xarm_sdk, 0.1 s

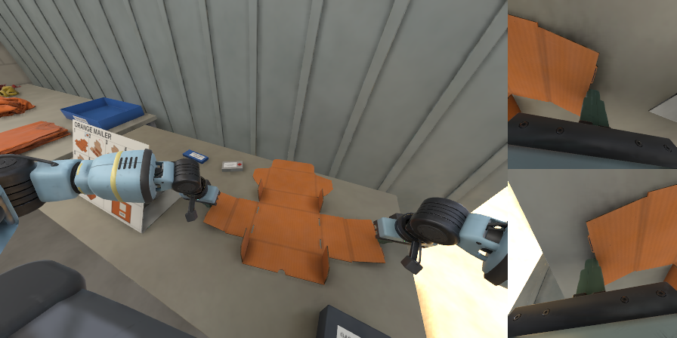R 555 -279 37, 31 0 -95, -4 100 -2, 0. L 527 292 37, 31 3 -95, -6 100 1, 0. Base. Camera 198 24 534, 73 22 -64, 28 -96 0
right.set_servo_cartesian([555.3, -278.6, 37.1, -179.1, 18.2, -177.3])
right.set_gripper_position(0)
left.set_servo_cartesian([527.4, 292.1, 36.6, 179.5, 18.2, -176.6])
left.set_gripper_position(0)
base.move(0.0, 0.0, 0.0)

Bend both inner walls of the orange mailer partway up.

right.set_servo_cartesian([554.8, -271.6, 47.2, -179.6, 16.1, -179.4])
left.set_servo_cartesian([528.0, 284.9, 46.8, 180.1, 15.8, -174.9])
base.move(0.1, 0.0, 0.0)
